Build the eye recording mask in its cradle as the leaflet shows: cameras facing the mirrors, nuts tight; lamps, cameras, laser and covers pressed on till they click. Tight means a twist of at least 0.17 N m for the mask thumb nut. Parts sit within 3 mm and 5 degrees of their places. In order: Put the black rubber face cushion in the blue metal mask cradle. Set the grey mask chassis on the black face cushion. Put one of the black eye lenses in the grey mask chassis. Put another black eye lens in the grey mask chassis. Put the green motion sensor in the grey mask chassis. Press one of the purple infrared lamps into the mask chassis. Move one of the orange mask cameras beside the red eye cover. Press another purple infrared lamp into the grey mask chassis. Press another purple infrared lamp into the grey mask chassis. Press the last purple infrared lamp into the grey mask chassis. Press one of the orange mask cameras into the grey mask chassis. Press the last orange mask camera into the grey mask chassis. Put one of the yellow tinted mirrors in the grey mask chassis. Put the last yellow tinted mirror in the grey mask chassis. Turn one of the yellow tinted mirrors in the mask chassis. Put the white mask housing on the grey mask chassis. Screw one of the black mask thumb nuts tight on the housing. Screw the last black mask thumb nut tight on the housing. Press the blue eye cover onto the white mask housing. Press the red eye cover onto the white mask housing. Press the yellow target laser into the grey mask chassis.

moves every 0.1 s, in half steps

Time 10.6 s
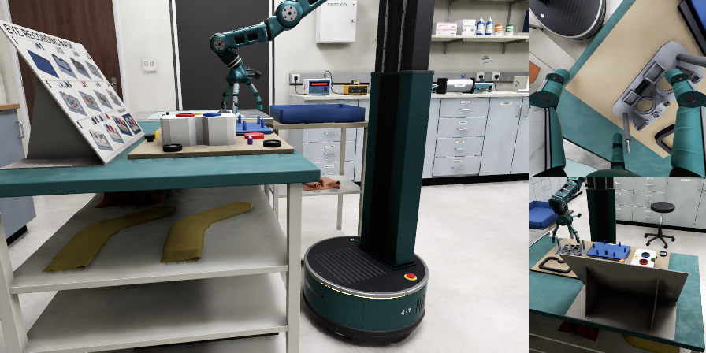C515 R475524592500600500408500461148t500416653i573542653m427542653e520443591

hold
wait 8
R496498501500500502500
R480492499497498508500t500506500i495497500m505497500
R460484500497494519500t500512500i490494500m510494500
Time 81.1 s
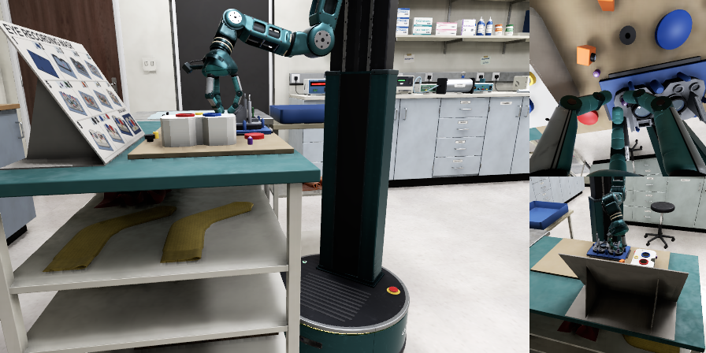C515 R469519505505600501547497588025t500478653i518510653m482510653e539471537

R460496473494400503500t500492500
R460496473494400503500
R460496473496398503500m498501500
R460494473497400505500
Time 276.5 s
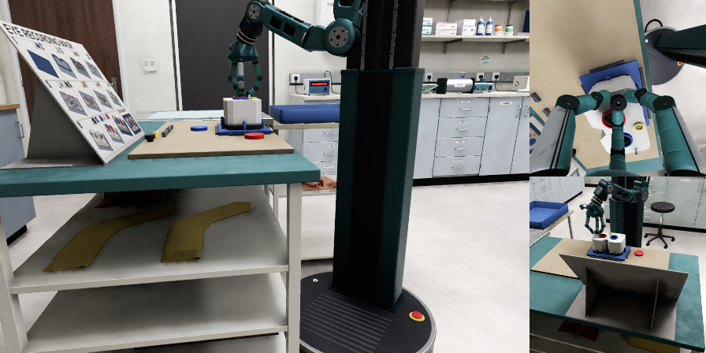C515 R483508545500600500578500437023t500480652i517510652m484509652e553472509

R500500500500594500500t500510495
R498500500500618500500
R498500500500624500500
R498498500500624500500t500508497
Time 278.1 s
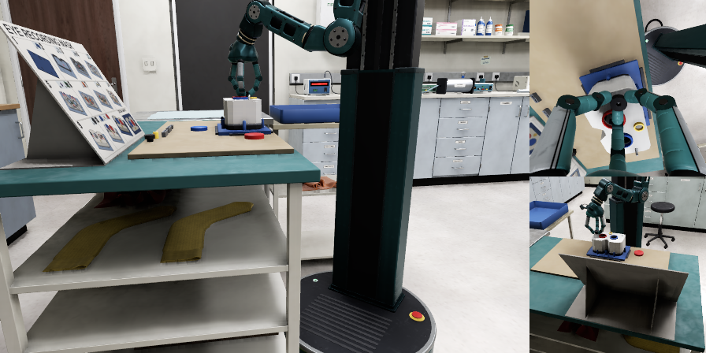C515 R483508545500600500578500438021t500481651i517510651m484509651e553472508

R500500500498594500500t500508496
R498500500500620500500i487492493
R498500500500624500500
R500500500500624500500t500508497
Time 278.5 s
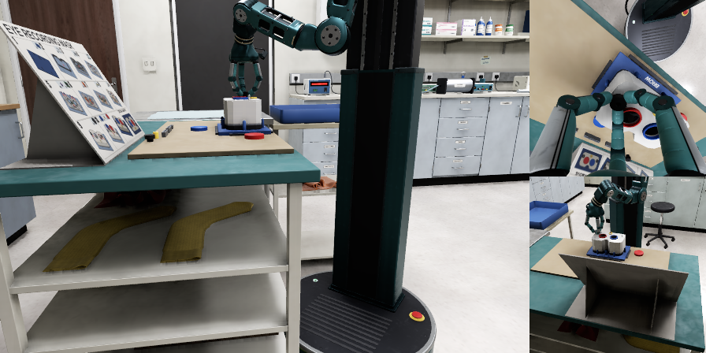C515 R483508545500600499514499401019t500482650i516509651m485508651e545471509

R500500500500618500500t500506498i490494495m510494495
R498500500502576498500t500502499i497498498m503498498
R498500498502522498500t500499500i501500500m499500500
R500500498500456498500
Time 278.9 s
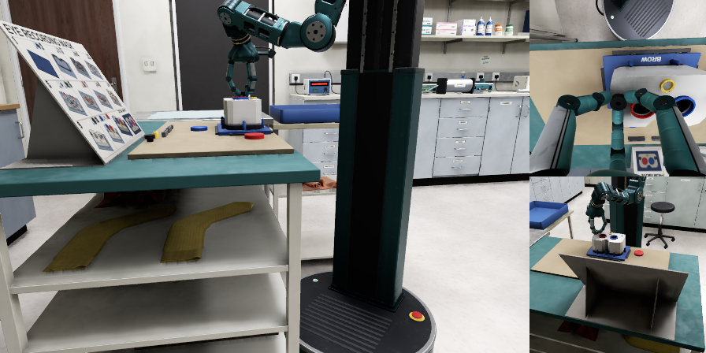C515 R483508545500600501461501408021t500481651i518510651m485509651e537468511

R502500498498406498500
R502500500498384498500
R502500500500378500500t500501499
R500500500500378502500
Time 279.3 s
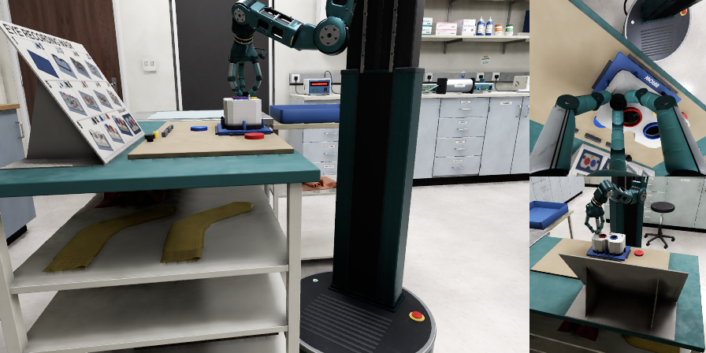C515 R483508545501600500534499406023t500480651i518511651m484509651e547471509

R500500500500386502500t500497502i501500501m499501501
R500500502500424502500t500502500i495497498m505497498
R500500502500474502500t500507498i489493495m511494495
R500500500498540500500t500511495i485491492m515491492
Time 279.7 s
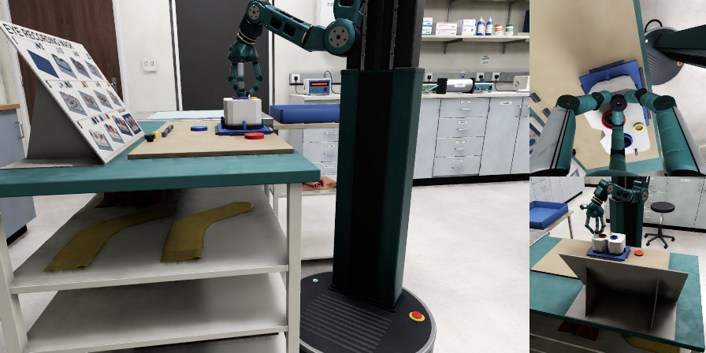C515 R483508545501600500578500438021t500481651i517510651m484509651e553472508

R500500500498590500500
R498500500500574502500t500506497i489494494m512493493
Rt500507497i487493493m513492493
R500498500500506500500
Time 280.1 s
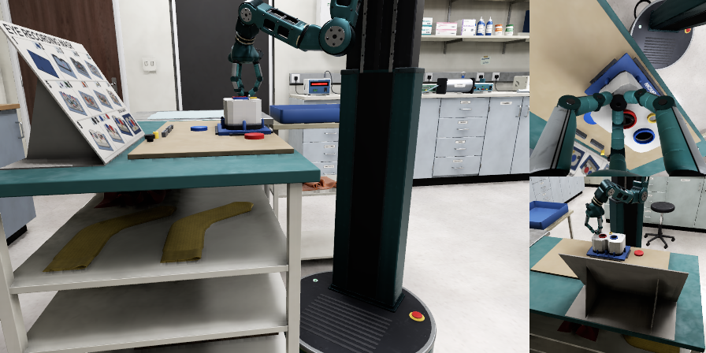C515 R483508545500600500545500411019t500482650i517510651m485509651e550472509

hold
Rt500505498i490494495m510494495
R500500500t500502499i495497497m506497497
Rt500501500i499499500m501499500
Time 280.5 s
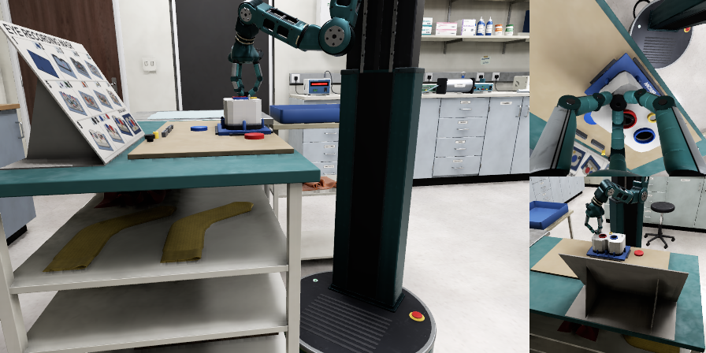C515 R483508545500600500544500410020t500482650i517510651m485509651e549471509

R500500500500486500500t500499500i501500500m499500500
R502498500500442500500
R502496500500414500500t500498501i499499500m501499500
R500496502500436502500t500503500i494497498m506496498
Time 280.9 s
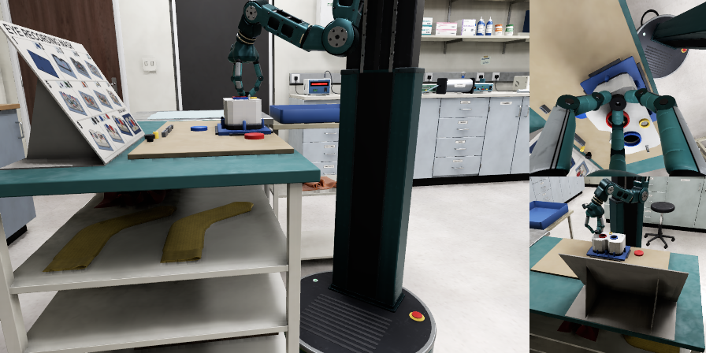C515 R483508545501600499572499430023t500480651i518510651m483510652e552472509

R500498502500488502500t500507498i489494496m512493495
R502500500500554500500t500510496i487492493m515492492
R502500500500600498500t500507497i489494495m513493493
R500500500500620500500t500506497i491495495m511494494
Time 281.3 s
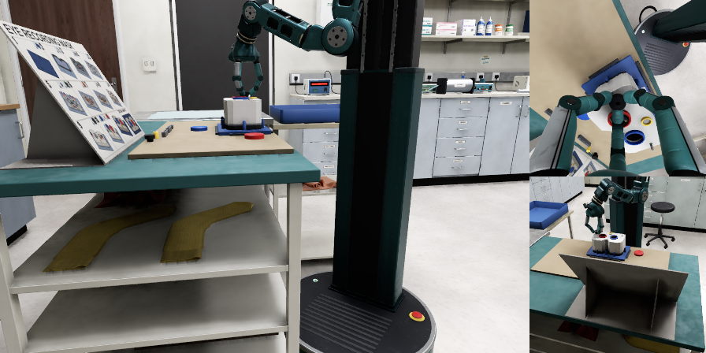C515 R483507545500600499551499414020t500481651i516509651m485509652e550472509

R500500500500624500500t500508497i490494495m512493494
R500500500500626500500t500509496i488493494m514492493
R500498500500610498500t500506497i492495496m509495495
R500498500500564498500t500501499i498499499m502499499
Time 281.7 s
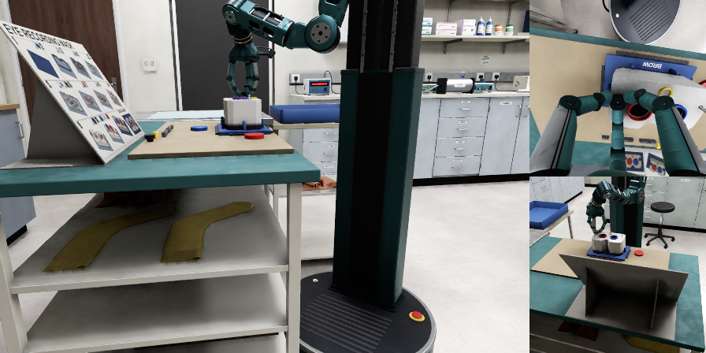C515 R483507545499600500468499405020t500482651i516509651m485509652e539469511

R500500500500522498500t500499500i501500500m499500500
Rt500498500i501501500m499501500
R500500500500486500500
R500500500500442500500
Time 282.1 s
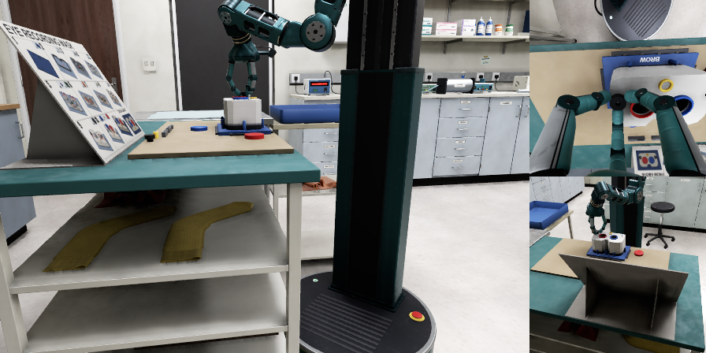C515 R483507545500600500461500408024t500480651i518510652m483510652e537468512

R500500498500400500500
R502500500500380500500t500501500
R502498500500378502500m499500500
R502498500500378502500
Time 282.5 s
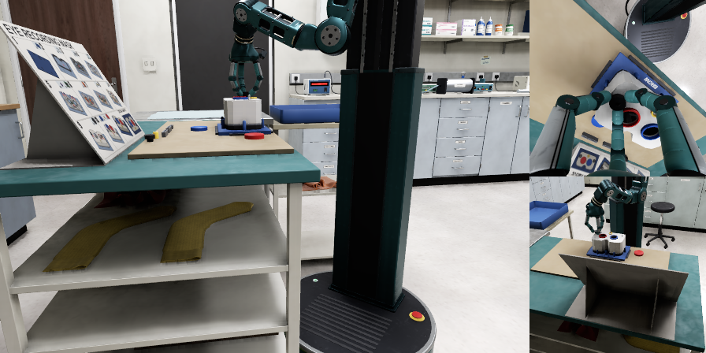C515 R483507545501600499538499408024t500480651i518510651m483510652e548471509

R500500500500392502500t500497501i498499501m501500500
R498500500501434504500t500501500i497498499m505497498
R498500500500488502500t500507498i491495496m511494495
R500500500500552500500t500512495i485492492m516491491
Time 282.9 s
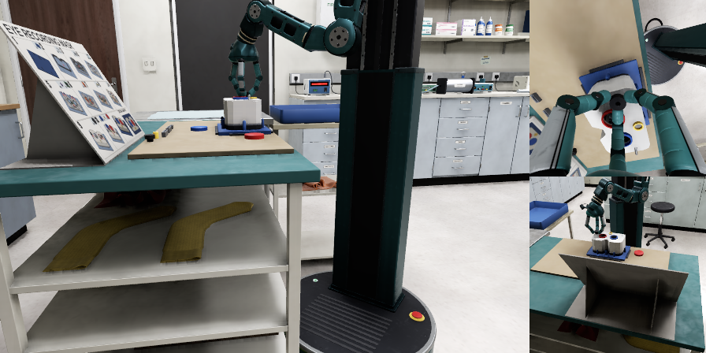C515 R483507545500600500577500436022t500480651i517510652m484509652e553472508

R500500500498600500500
R500500500500622500500t500510496m515491492
R498500500500624500500
R498498500500626500500t500510496
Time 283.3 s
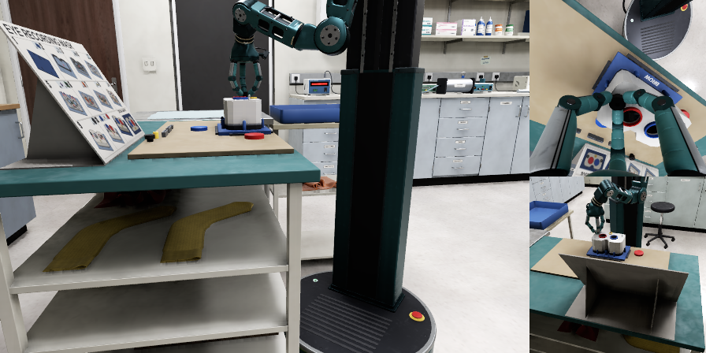C515 R483508545500600499509499400019t500482651i515509651m485509651e545471510

R500498500500610500500t500507497i491495496m510494495
R500498500502566498500t500501499i498499499m502499499
Rt500499500i501500500m499500500
Rt500498500i501501500m499501500
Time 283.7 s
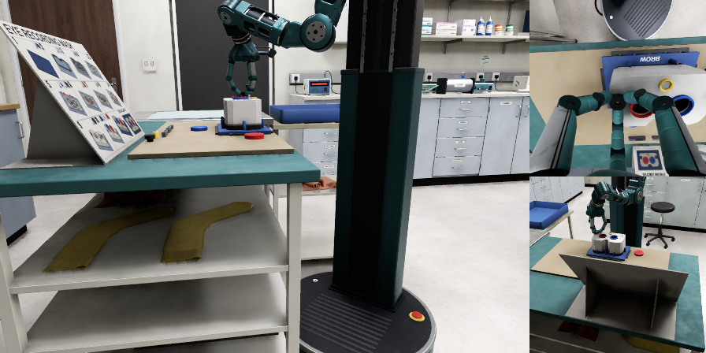C515 R483507545500600500458500409021t500481651i517510652m484509652e537468511

hold
hold
R500500500498486500500
R500502500498442500500
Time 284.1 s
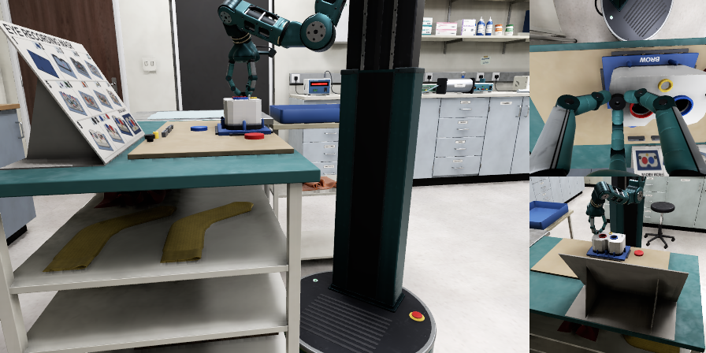C515 R483507545500600500462500408024t500479651i517510652m483510652e537468511

R500502500500400500500
R502500500500380500500
R502498500500378502500i499499499
R500498500500378502500t500501499
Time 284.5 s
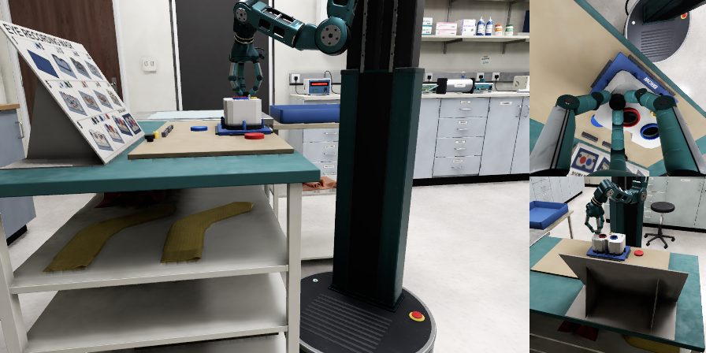C515 R483507545501600499538499408024t500479651i517510651m483510652e548471509

R500500502500394502500t500498501i499499501m499501501
R498500502501434504500t500502499i497498499m504498498
R500500500500488502500t500507498i491495496m510494495
R502500498500552500500t500512495i485491492m516491491
